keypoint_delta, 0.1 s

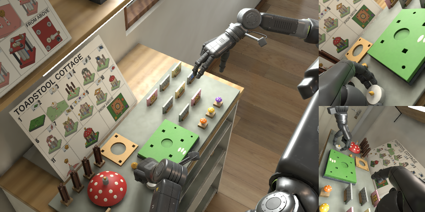R 172 978 998, -26 95 -17, -80 -31 -51, 96, tips 15 -12 123, 24 105 124, 6 106 125, -10 40 66, -21 39 60. L -25 1122 648, 0 100 0, 61 0 -79, 35, tips 15 -22 124, 24 -72 126, 6 -73 125, -10 -40 66, -21 -39 60. Base. Camera 2014, 0 76 65, 100 0 0

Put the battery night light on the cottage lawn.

R500500500t500500500m499500500r500500500l500500500 L500500500495499506504499493t500496500i500505500m500505500r500500501l500500500 B500500500
